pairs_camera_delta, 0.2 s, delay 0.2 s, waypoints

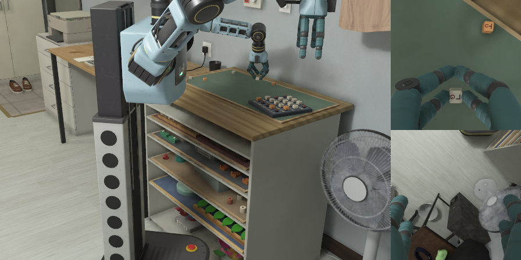R 289 -210 1122, -1 92 39, 15 -38 91, 112, tips 19 -66 131, 19 66 131, -19 66 131, -19 -66 131. L 297 -261 2060, 10 74 66, 94 14 -30, 0, tips 19 4 131, 19 -9 131, -19 -15 131, -19 15 131. Base. Camera 636, 1 -92 -39

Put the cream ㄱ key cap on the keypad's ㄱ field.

R: position x=+0 y=+0 z=+0 rotation rx=+0.1 ry=+0.0 rz=-0.1 | L: position x=+62 y=+42 z=-98 rotation rx=+0.3 ry=-27.5 rz=-11.5 thumb thumb_x=+0 thumb_y=-3 thumb_z=-1 index index_x=+0 index_y=+5 index_z=-2 middle middle_x=+0 middle_y=+5 middle_z=-2 ring ring_x=+0 ring_y=-5 ring_z=-2 | base forward=+0 left=+0 turn_left=+0.0
